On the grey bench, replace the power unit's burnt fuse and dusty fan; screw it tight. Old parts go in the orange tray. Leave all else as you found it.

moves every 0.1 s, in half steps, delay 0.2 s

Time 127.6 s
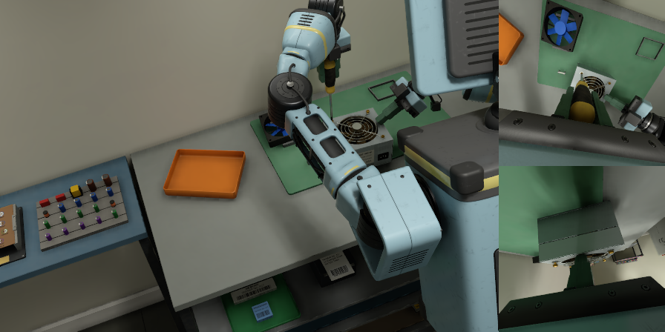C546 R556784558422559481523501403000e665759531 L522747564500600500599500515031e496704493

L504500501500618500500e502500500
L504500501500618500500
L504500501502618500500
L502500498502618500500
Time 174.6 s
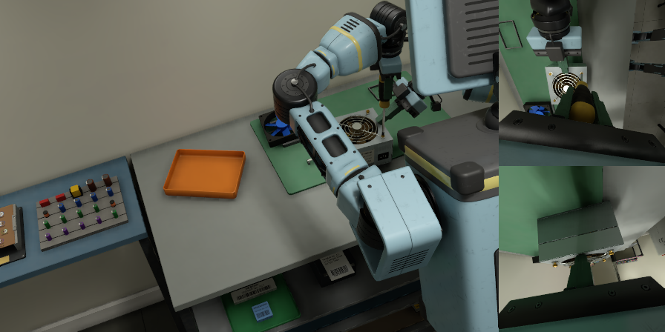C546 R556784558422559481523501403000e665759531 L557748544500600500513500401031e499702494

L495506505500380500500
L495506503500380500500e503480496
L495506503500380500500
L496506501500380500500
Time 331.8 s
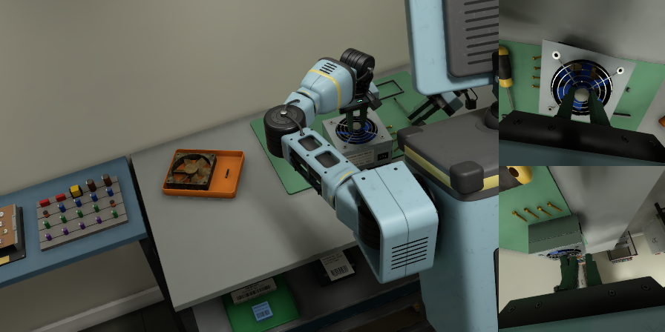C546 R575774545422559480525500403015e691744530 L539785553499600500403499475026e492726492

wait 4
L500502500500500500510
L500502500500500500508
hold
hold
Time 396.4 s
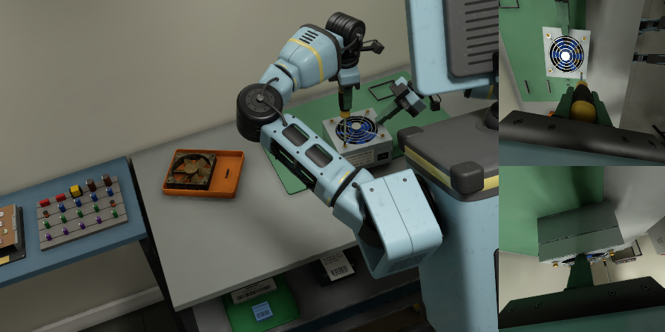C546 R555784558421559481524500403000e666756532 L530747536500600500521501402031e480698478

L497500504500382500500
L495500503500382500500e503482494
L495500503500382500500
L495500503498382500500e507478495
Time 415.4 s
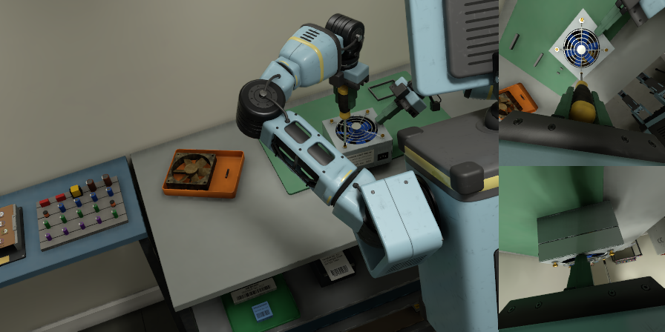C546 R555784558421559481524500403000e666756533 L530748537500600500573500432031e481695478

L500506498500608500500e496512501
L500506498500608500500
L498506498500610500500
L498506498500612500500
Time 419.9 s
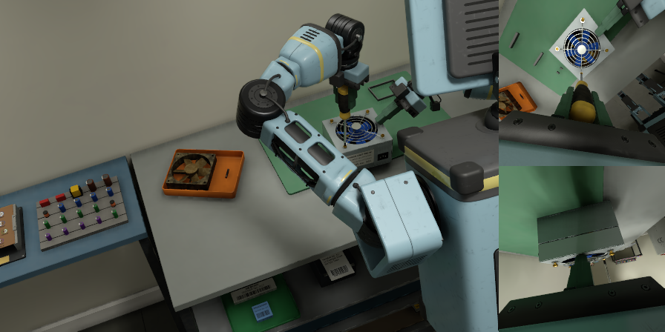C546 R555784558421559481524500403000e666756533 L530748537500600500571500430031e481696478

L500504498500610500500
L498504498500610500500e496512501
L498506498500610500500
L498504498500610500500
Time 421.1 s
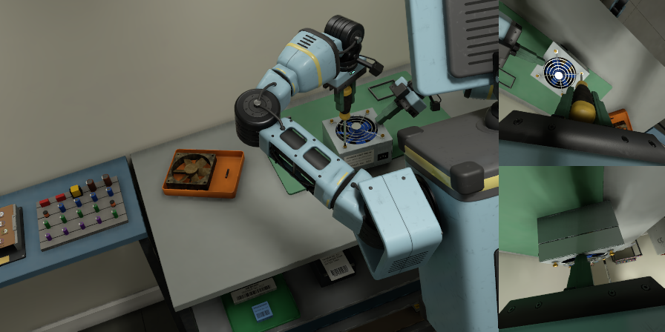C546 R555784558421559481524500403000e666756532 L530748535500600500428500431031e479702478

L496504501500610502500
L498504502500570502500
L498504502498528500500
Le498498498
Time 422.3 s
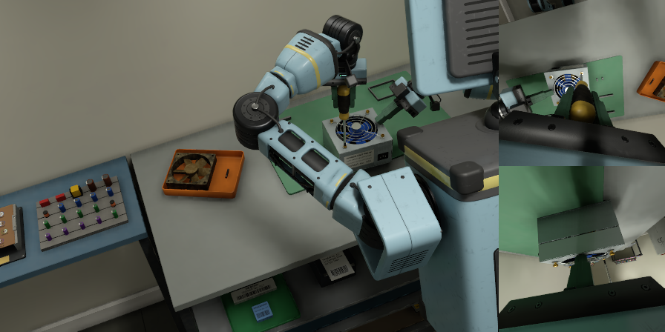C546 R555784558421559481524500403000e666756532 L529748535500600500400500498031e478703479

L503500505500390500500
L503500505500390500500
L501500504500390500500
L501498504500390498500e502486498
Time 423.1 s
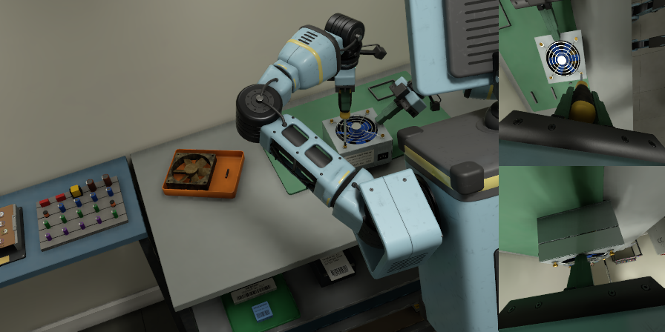C546 R555784558421559481524500403000e666755532 L530747536500600500499500400031e480699478

L497500504500392500500e505478495
L497500504500390500500
L497498504500390500500
L497502504498390500500
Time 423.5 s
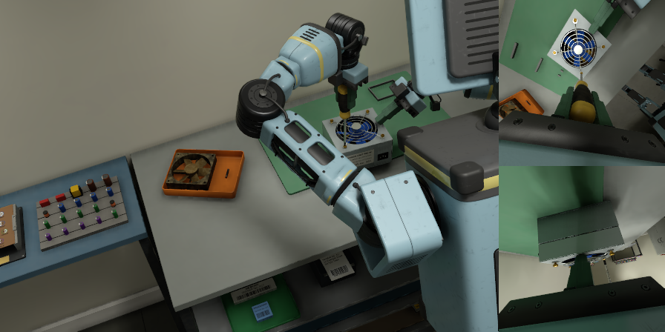C546 R555784558422559481524500403000e666756532 L530747537500600501572501431031e481695478

L495500503500398500500
L496506501500436500500e501492496
L498510502500484500500
L500508502500532500500
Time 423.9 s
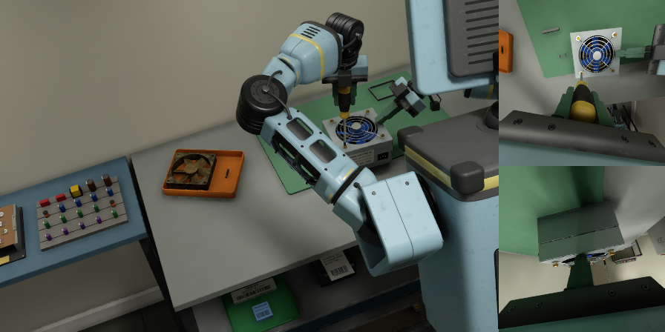C546 R555784558421559481524500403000e666755532 L529748537499600500600501499031e482692477

L502504500500568500500
L502504500500584500500e497512504
L502504500500590500500
L502504500500592500500
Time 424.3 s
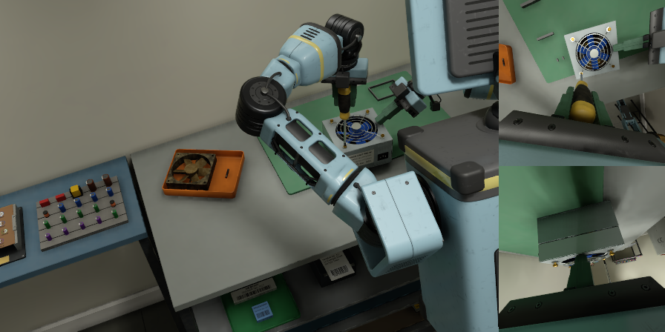C546 R555784558421559481524500403000e666755532 L530748537500600501593500464031e481694477

L502504500500586500500
L500504500500556500500
Le500500500
hold
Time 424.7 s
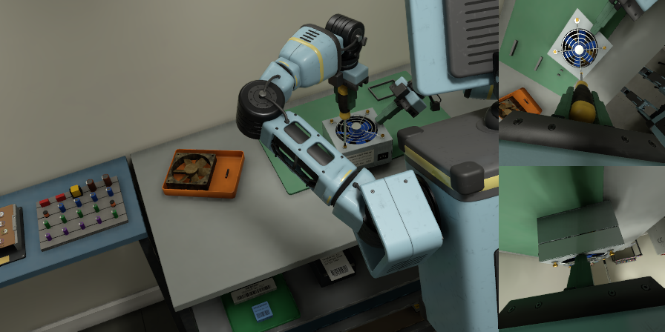C546 R555784558421559481524500403000e666755532 L530748537500600500564500423031e481696478

hold
hold
L500490502500498500500
L501476504500484500500
L508476517500456500500
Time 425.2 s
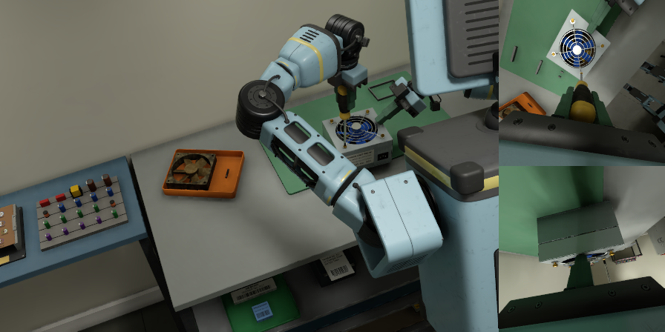C546 R555784558421559481524500403000e666756532 L530748537500600500561500421031e480696478

L516490531498430500500
L522498544498406500500e542480528
L525496550500390500500
L525494552500384500500
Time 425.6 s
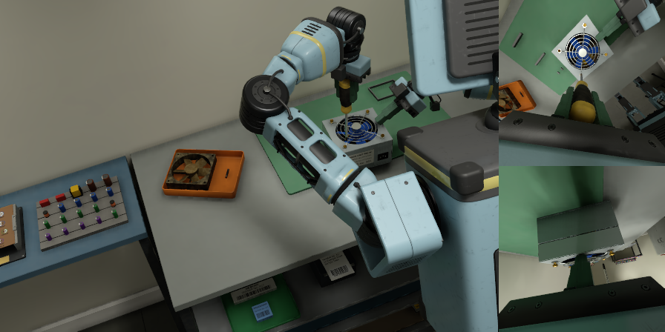C546 R555784558421559481524500403000e666756532 L532745541500600500587500451031e487692481

L523498550500382500500
L523498550500384500500
L523496550500384500500
L524496548500384500500e559486525
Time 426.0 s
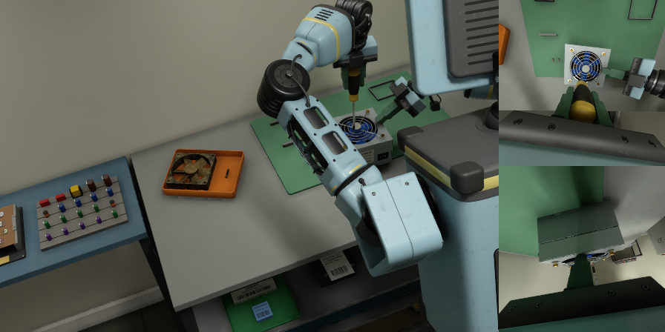C546 R555784558421559481524500403000e666756532 L538744552500600500594500535031e498690488

L526498546500382500500
L526496546500382500500
L524498544498386500500
L523498538500402500500
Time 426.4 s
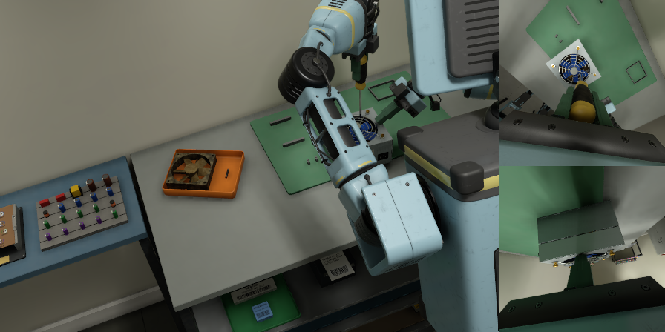C546 R555784558422559481524500403000e666755532 L543743562500600500532500595031e511688494

L518500531500422500500
L510500518500456500500
L501500506500484500500
L498500502
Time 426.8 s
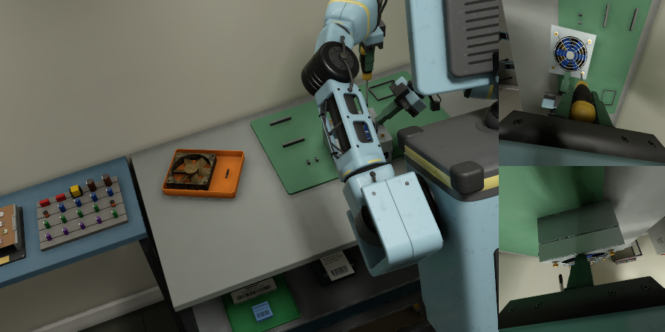C546 R555784558421559481524500403000e666755532 L547742569500600500471500596031e520690497

hold
hold
hold
hold
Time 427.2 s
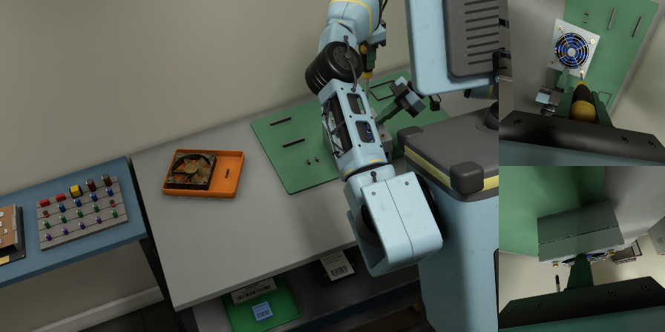C546 R555784558421559481524500403000e666755532 L548742569500600500464499593031e521690497

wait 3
L498502502
hold
hold
L500500502
hold
L500506502
L499516504
L499520504
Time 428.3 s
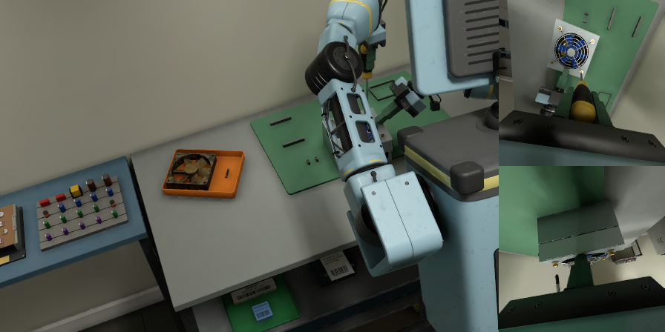C546 R555784558421559481524500403000e666755532 L547743570500600500464499593031e521690497

L499516504
L500512502
L500512502
L498512502
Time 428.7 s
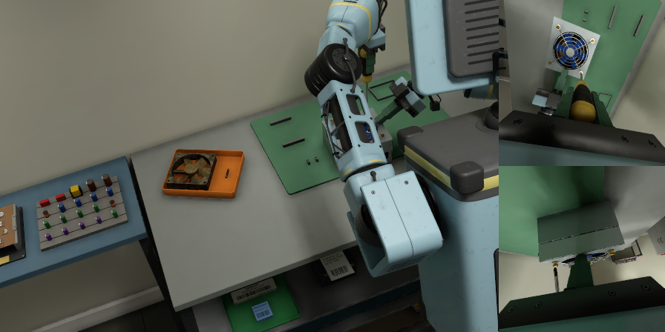C546 R555784558421559481524500403000e666755532 L547747570500600500464500593031e520692498

hold
hold
hold
hold
hold
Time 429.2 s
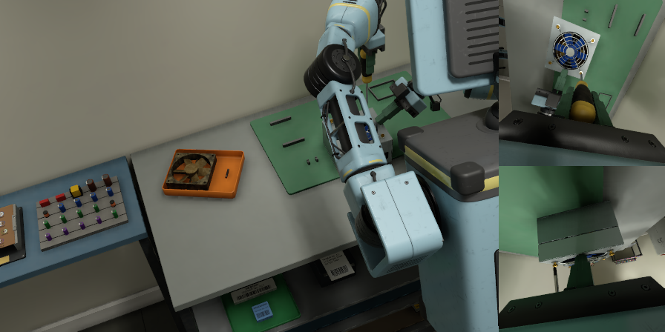C546 R555784558421559481524500403000e666755532 L547747570500600501464499593031e520692498

L500510502
L499508504498508500500
L499508506500548500500
L501508506500594500500
L499504508502614500500
L499504508504618501500
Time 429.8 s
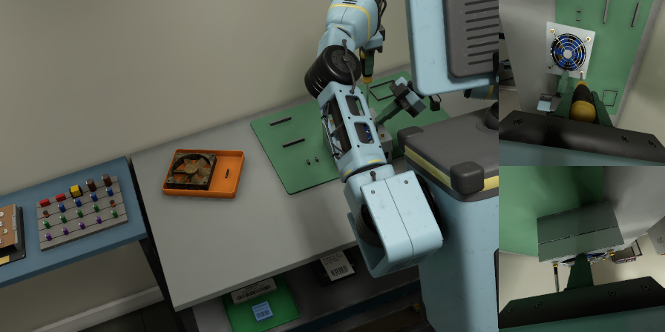C546 R555784558421559481524500403000e666756532 L547747570501600500488501599031e520693498

L501504508504618501500
L501504508502618500500
L501502506502618500500
L501502504504618501500
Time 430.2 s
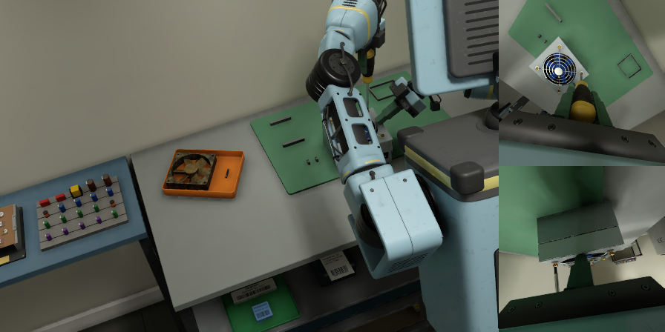C546 R555784558421559481524500403000e666755532 L548747571501600499577500564031e521697500

L501502504504618501500
L501502504504618501500e500500502
L503502505504616501500
L504502503504618503500
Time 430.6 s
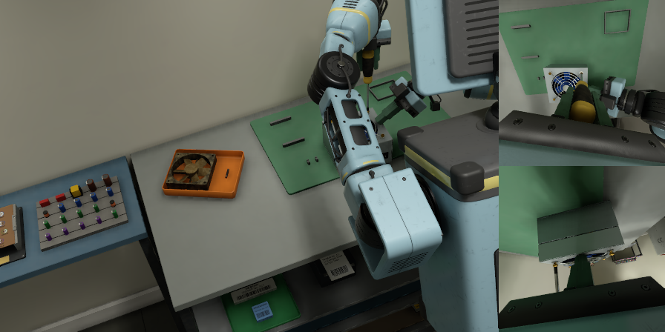C546 R555784558421559481524500403000e666755532 L549747571501600499600499492031e520699500

L502502502504618501500
L500502500504618501500
L500502500504618501500
L498502500502618500500
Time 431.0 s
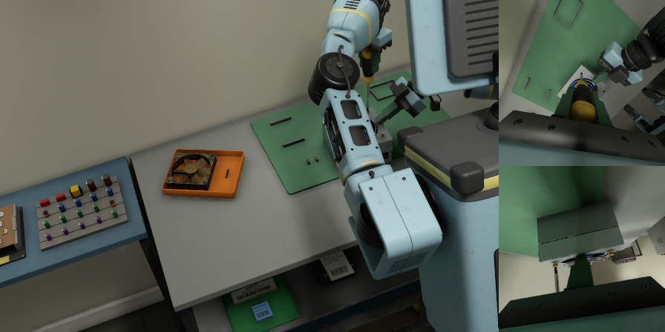C546 R555784558421559481524500403000e666756533 L549747571500600499557499418031e520699501

L498502500502618500500
L498502500504618501500
L496502499504618501500
L496502501502618500500e493498495
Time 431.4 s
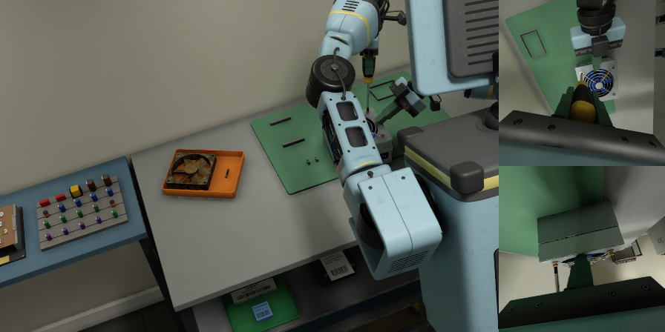C546 R555784558421559481524500403000e666756533 L550747570500600499472499404031e519701501

L496502501502618500500
L496502501502610500500
L496502501502568500500
L497502504
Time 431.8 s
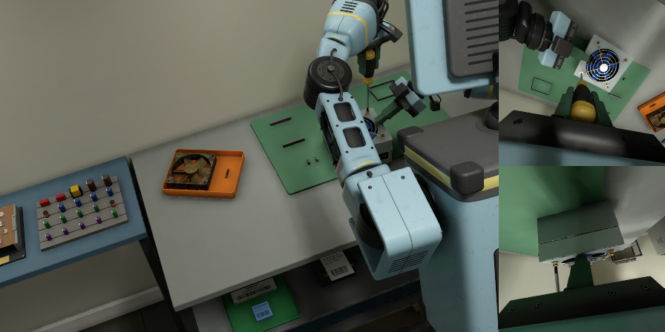C546 R555784558421559481524500403000e666756532 L549747569500600499405500469031e517702500

L499502504502504502500
hold
hold
L497502504
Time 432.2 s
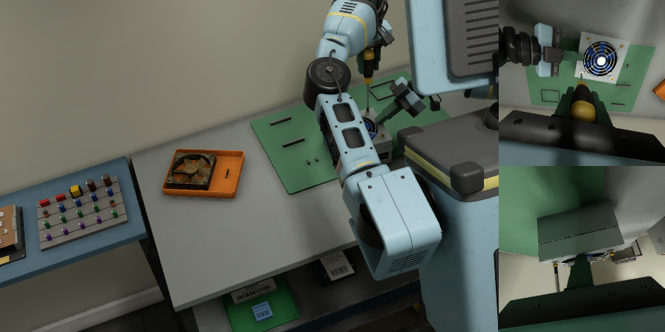C546 R555784558421559481524500403000e666756532 L549747569500600499402500480031e517702500

L497500504502498500500
L497486504502492500500
L499474504502480500500
L502476502500458500500
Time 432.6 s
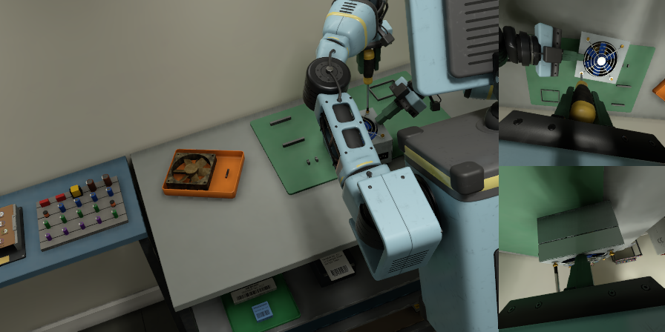C546 R555784558421559481524500403000e666756532 L549747569501600499402500478031e517702500

L502492500498434500500
L500500500500410502500
L500500502500394500500
L502498502500390498500
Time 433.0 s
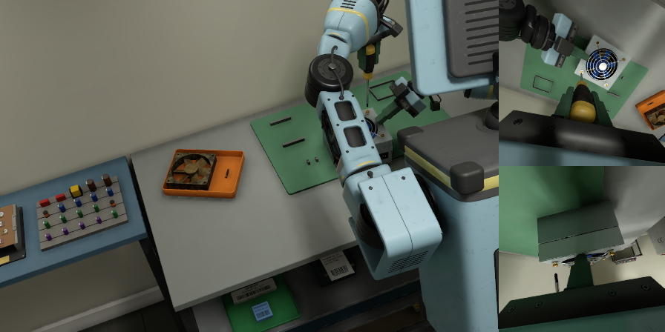C546 R555784558421559481524500403000e666756532 L549743569500600500418500443031e518700500

L502498502498388500500
L502498502498388500500
L501500504500388500500e506488499
L501500504500388500500
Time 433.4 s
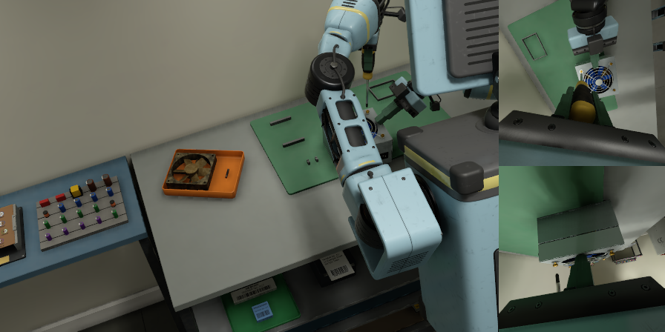C546 R555784558421559481524500403000e666756532 L549743569500600500487500401031e518699500

L499498504498388500500
L499498504498388500500
L499498504500388500500
L497498504500388500500
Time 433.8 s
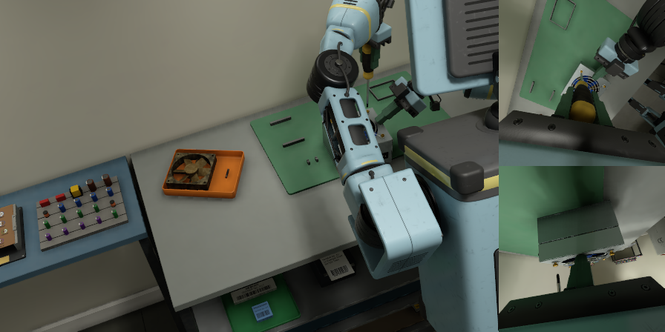C546 R555784558421559481524500403000e666755532 L549743570500600500566500424031e520697500

L495500503500386500500
L497500504498386500500
L498498502498388500500
Re498502500 L498498502500388500500e507486497
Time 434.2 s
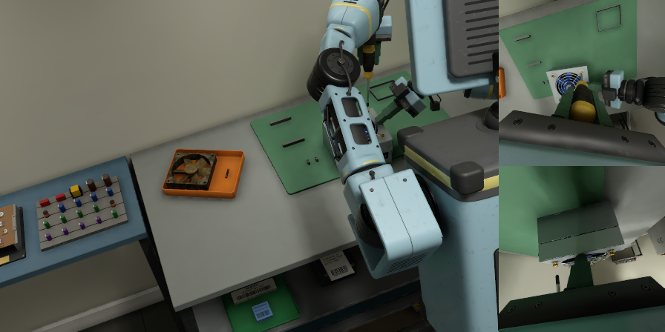C546 R555784558421559481524500403000e666755532 L549743571500600500600500499031e520696499

L498498502500388500500
L498498502498388500500
L498500500498388500500
L496500499498388500500
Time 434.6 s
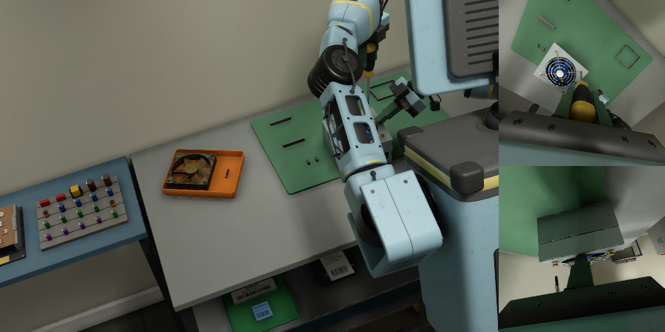C546 R555784558421559481524500403000e666755532 L548742571500600500567500574031e521693499

L496498499498390500500
L498498500500404500500
L500500500500426500500
L498500502500458500500
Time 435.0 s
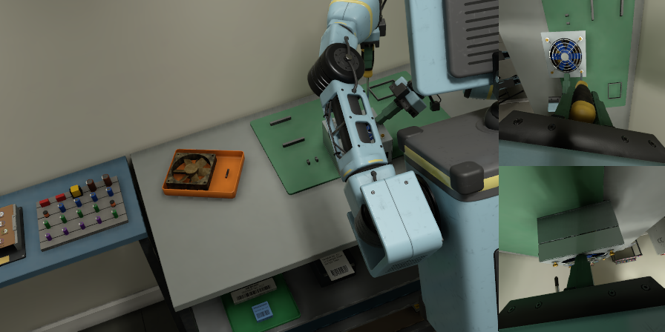C546 R555784558421559481524500403000e666755532 L548742570500600500484500599031e522691498

hold
L500500502500498500500
hold
hold
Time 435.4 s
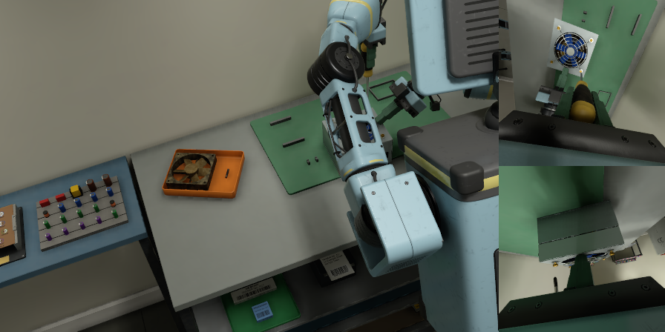C546 R555784558421559481524500403000e666755532 L548742570500600501466499594031e522691498

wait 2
L498510500
L496520497
L496522497
L498516500
L498514502
